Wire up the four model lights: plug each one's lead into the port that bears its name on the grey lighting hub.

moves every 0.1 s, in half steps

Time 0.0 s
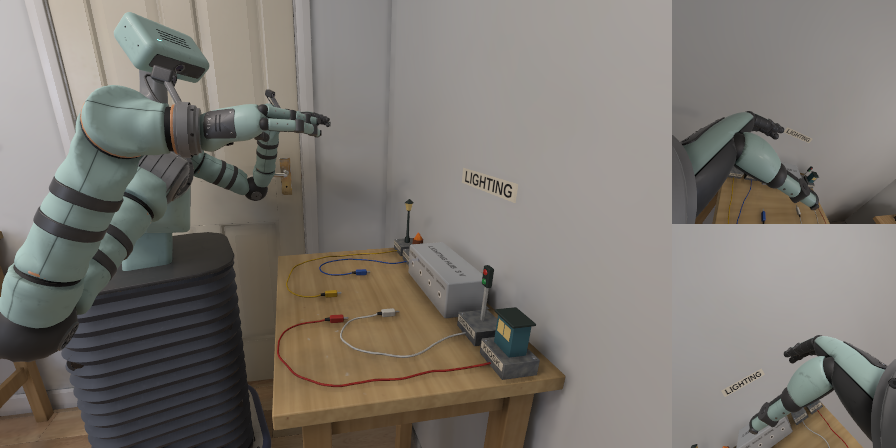C519 R482508374561524576580482442081t513490603i518589604m503590605e399565346 L481507494522514403403500478081t513510603i518411604m503411605e424567558

R496496501 L496498501
B499496496
B497484485
B494470471
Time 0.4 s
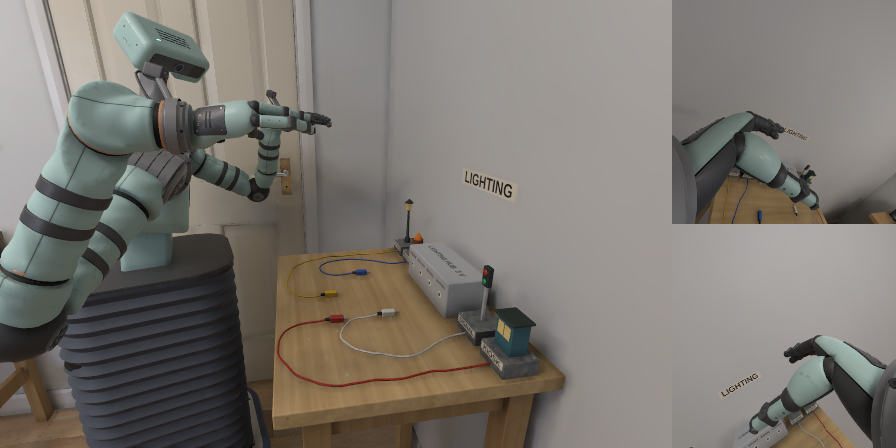C519 R479506369563525574578482440081t513490603i518589604m503590605e397565342 L483508489519513403402500481081t513510603i518411604m503411605e426567554

R501504482 B491458459
B489449451
B488445447
B488447448
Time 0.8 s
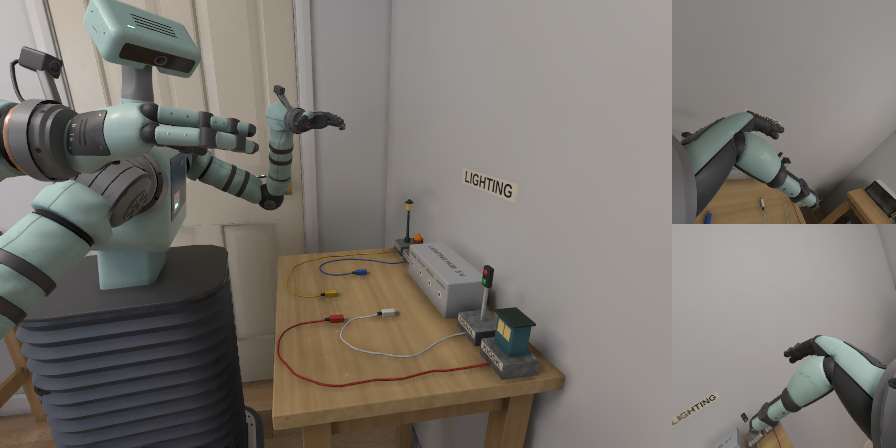C519 R471508333572524565569483430081t513490603i518589604m503590605e384565320 L490507452506514401400500494081t513510603i518411604m503411605e443567525

B490454454
B493464464
B495477478
B498490491
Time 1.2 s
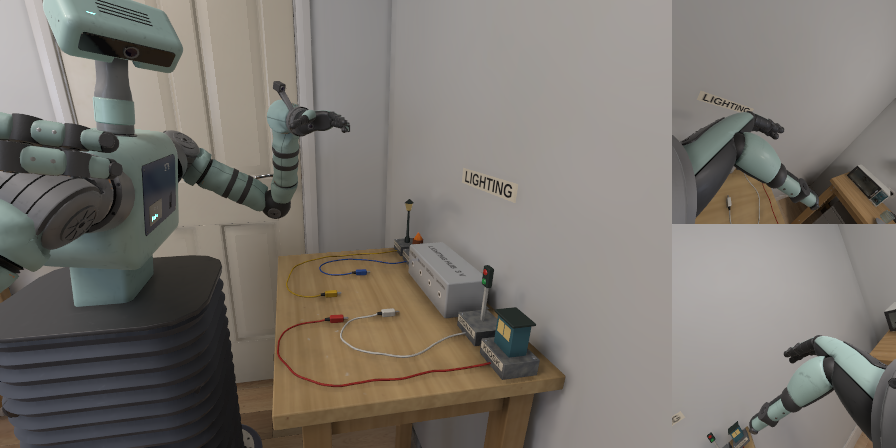C519 R459508307579524557561483423081t513490603i518589604m503590605e371565303 L491507423495514401400500505081t513510603i518411604m503411605e453567501

hold
hold
hold
hold
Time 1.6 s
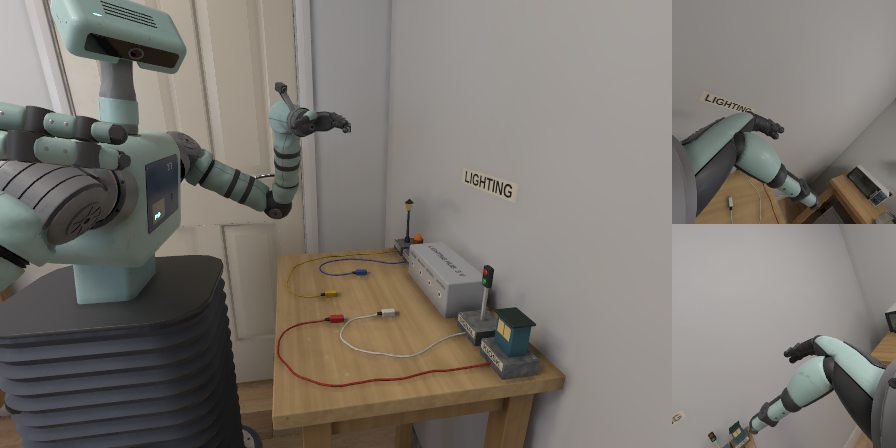C519 R459507309579524556561482423081t513490603i518589604m503590605e371565303 L491508424495514401400500505081t513510603i518411604m503411605e453567501

hold
hold
L498496504
hold
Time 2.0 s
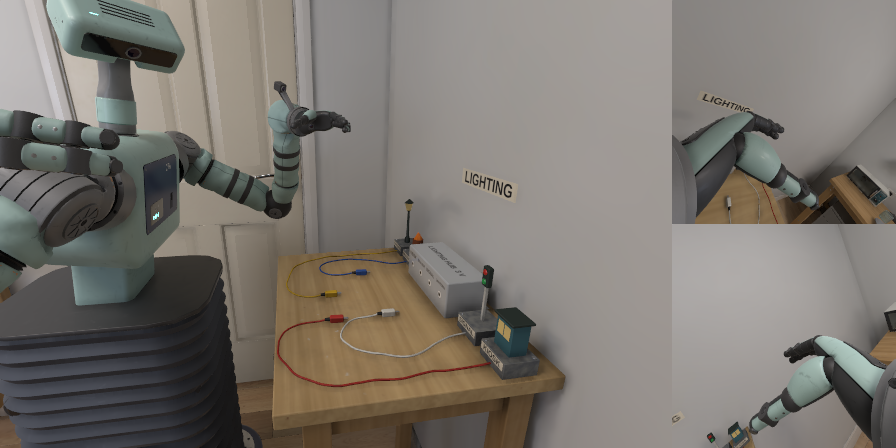C519 R459508308579524556561482423081t513490603i518589604m503590605e371565303 L491507423495514401400500505081t513510603i518411604m503411605e453567500

hold
E503499
E521495
E551487
